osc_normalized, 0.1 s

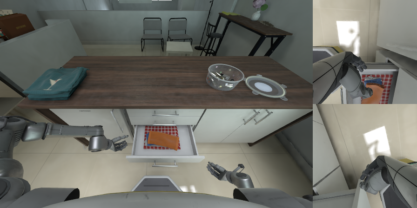R 310 -415 466, 72 57 -40, -31 -25 -92, 4, tips 17 41 133, 25 60 134, 6 62 135, -11 62 131. L 451 238 600, 58 -71 -41, 25 -32 91, 61, tips 12 -12 134, 25 -90 135, 7 -89 135, -12 -90 131. Base. Head 0 49. Camera 131 0 1379, 66 0 -75, 0 -100 0

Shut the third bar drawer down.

[-0.009, 0.082, -0.002, -0.006, 0.020, -0.073, 1.00, 0.002, 0.064, -0.021, -0.005, -0.037, -0.012, 0.000, -0.021, -0.014, 0.000, 0.000, 0.000, 0.000, 0.000, 0.000, 0.000, 0.000, 0.000, -0.18, 0.000, 0.000, 0.000, 0.000, 0.000, 0.000, 0.000, 0.000, 0.000, 0.000, 0.000, 0.000, 0.000, 0.000, 0.000, 0.000, 0.000]
